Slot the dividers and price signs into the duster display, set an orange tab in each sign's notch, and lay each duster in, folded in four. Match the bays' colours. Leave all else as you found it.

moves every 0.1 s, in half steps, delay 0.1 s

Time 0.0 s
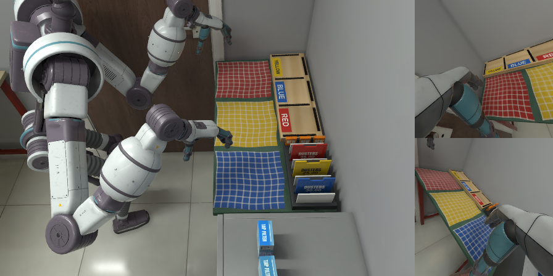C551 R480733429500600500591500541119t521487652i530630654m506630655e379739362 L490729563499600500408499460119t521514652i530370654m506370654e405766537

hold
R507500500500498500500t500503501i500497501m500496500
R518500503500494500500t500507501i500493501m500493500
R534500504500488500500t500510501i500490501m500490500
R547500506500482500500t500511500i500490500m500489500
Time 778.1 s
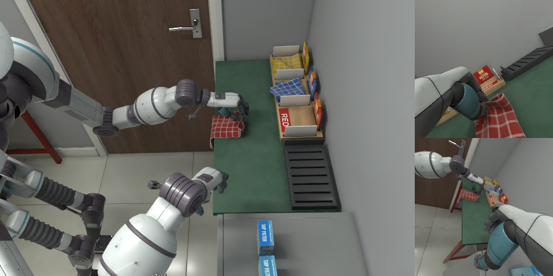C551 R482732381500600500553500585071t521513653i529604655m505603654e397709279 L516764490550586499414550500000t520456653i527438655m506441653e365781510

hold
hold
L506500499
L512500501
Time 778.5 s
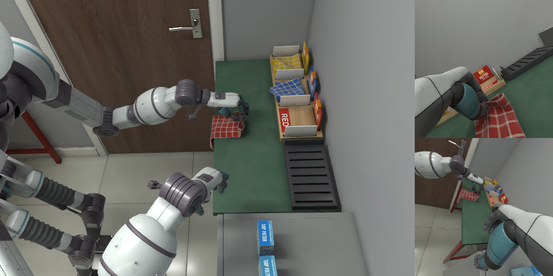C551 R482732381500600500553500585071t521513653i529604655m505603654e397709279 L516764490550586499414550500000t520456653i527438655m506441653e365781510

L519500501500500503500
L524500500
L530498499500500503500
L533500499500500503500
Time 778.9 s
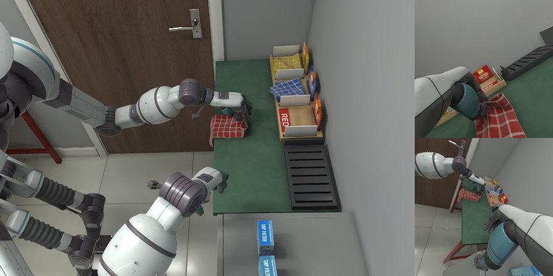C551 R482732381500600499553500585071t521513653i529604655m505603654e397709279 L520764490549587499413549500000t520456653i527438655m506441653e369780510

L533496499500500503500
L533498499499500504500
L534498500500500503500
L534500500500500503500
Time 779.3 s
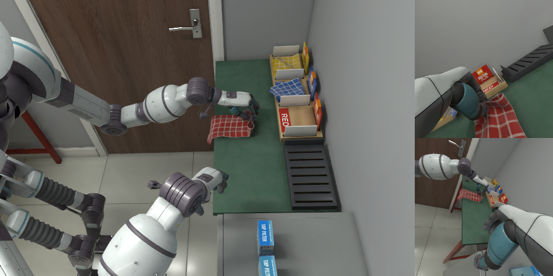C551 R482732381500600499553500585071t521513653i529604655m505603654e397709279 L527764490547588499412547500000t520456653i527438655m506441653e377778509

L533498499500500503500
L533496499500500503500
L533494499
L533496499
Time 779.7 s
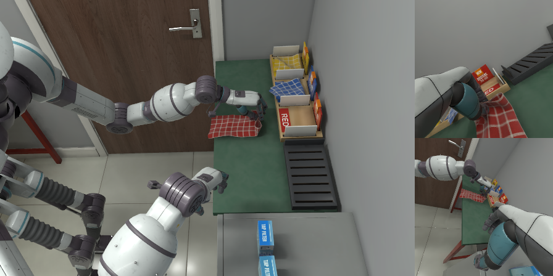C551 R482732381500600499553500585071t521513653i529604655m505603654e397709279 L534764490545589500411545501000t520456653i527438655m506441653e384775508

L533494499
L533492499500500500500
L532490500
L530490499
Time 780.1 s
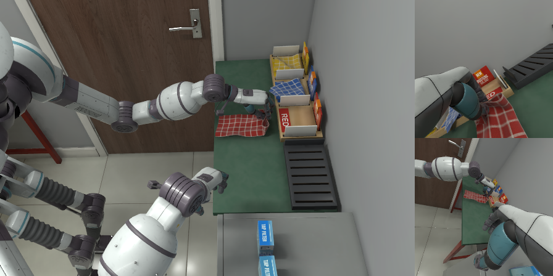C551 R482732381500600499553500585071t521513653i529604655m505603654e397709279 L541763490544590500410544501000t520456653i527438655m506441653e390772507

L531490498
L531490498501500498500
L531488498
L530490499500500497500
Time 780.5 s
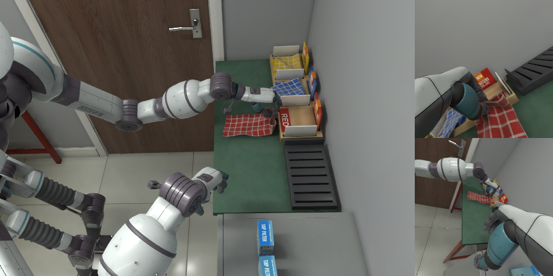C551 R482732381500600499553500585071t521513653i529604655m505603654e397709279 L548760490545589500411545501000t520456653i527438655m506441653e396768506

L531488498
L531490498500500497500
L531486498501500496500
L528488498501500496500
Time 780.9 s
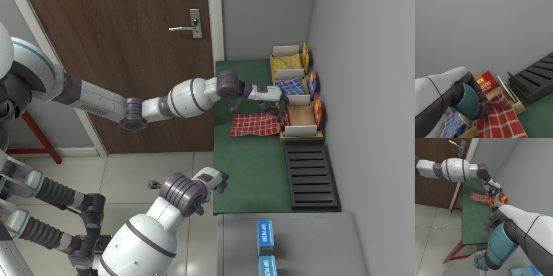C551 R482732381500600499553500585071t521513653i529604655m505603654e397709279 L555758489546589500411546501000t520456653i527438655m506441653e402765504

L530486499501500496500
L530486499501500496500
L530486499
L528484498499500494500
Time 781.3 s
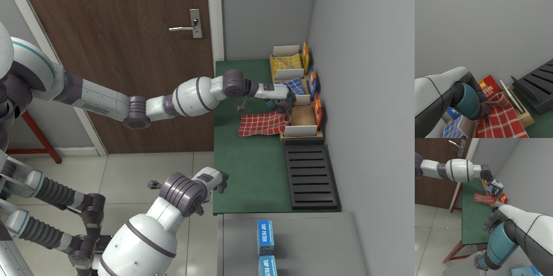C551 R482732381500600499553500585071t521513653i529604655m505603654e397709279 L561755489548588500412548501000t520456653i527438655m506441653e406762503

L527484500
L527484500501500496500
L527482500501500496500
L526484499499500494500
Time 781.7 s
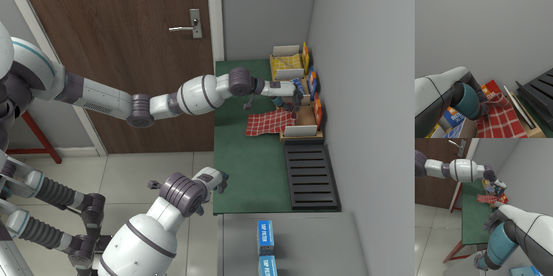C551 R482732381500600499553500585071t521513653i529604655m505603654e397709279 L568752489551586500414551501000t520456653i527438655m506441653e411758502

L526480499499500494500
L524480497501500496500
L524478497501500496500
L523476499499500494500
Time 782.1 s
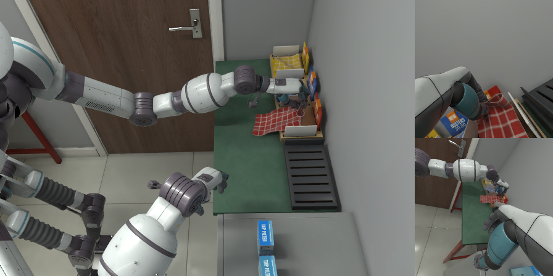C551 R482732381500600499553500585071t521513653i529604655m505603654e397709279 L573748489554584500416554501000t520456653i527438655m506441653e415754500

L520480499499500494500
L516480499501500496500
L511486498
L508490499500500497500
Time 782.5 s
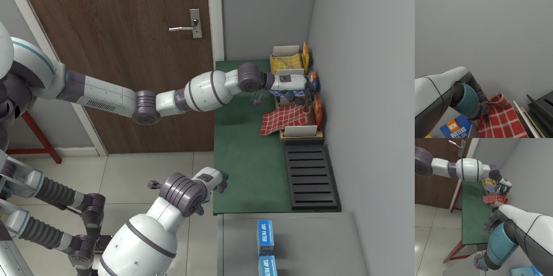C551 R482732381500600499553500585071t521513653i529604655m505603654e397709279 L578743488556583500417556501000t520456653i527438655m506441653e418751499

L504494501
hold
hold
hold
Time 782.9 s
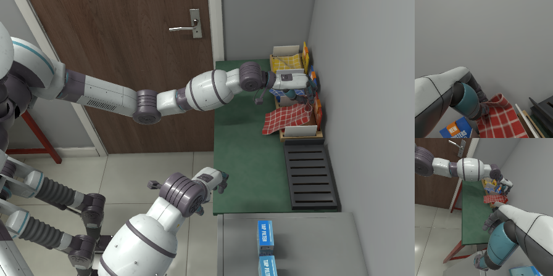C551 R482732381500600500553500585071t521513653i529604655m505603654e397709279 L579742488557582499418557501000t520456653i527438655m506441653e419750499

L500498500
hold
L500494500
L502492501
L503490500
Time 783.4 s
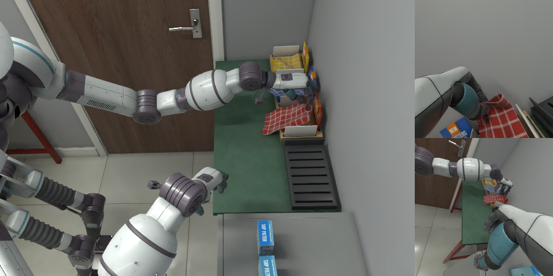C551 R482732381500600500553500585071t521513653i529604655m505603654e397709279 L579741488557582499418557501000t520456653i527438655m506441653e419750499

L501492498
L501492498
L502490501
L502490501500498500500
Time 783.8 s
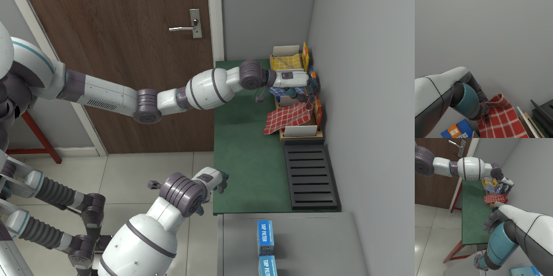C551 R482732381500600500553500585071t521513653i529604655m505603654e397709279 L579739488557582499418557501000t520456653i527438655m506441653e420749499

L500492500
L500492500
L502492501
L502494501
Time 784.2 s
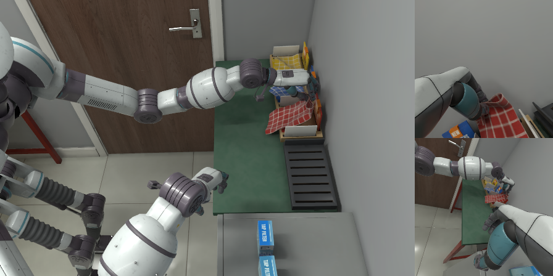C551 R482732381500600500553500585071t521513653i529604655m505603654e397709279 L579737488557582500418557500000t520456653i527438655m506441653e421749499

hold
L500498500
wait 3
L497498500
L497496500
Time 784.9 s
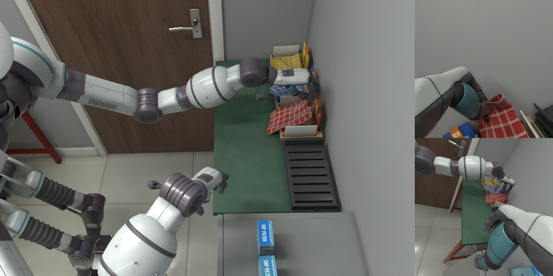C551 R482732381500600500553500585071t521513653i529604655m505603654e397709279 L580736488557582500418557500000t520456653i527438655m506441653e421748499

L494494501
L493494500
L490492500
L490490500
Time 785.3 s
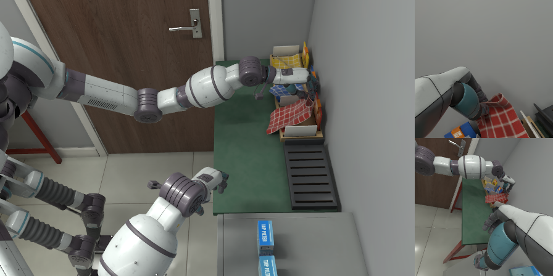C551 R482732381500600500553500585071t521513653i529604655m505603654e397709279 L579735488557582500418557500000t520456653i527438655m506441653e421749499

L490488500
L490490500502500501500
L490490500
L490490500
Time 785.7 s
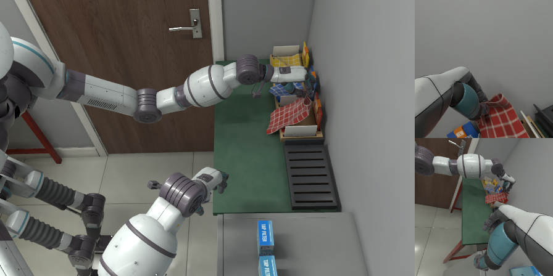C551 R482732381500600500553500585071t521513653i529604655m505603654e397709279 L576733489557582500418557500000t520456653i527438655m506441653e420749500

L490490500
L490488500
L490488500
L490490500
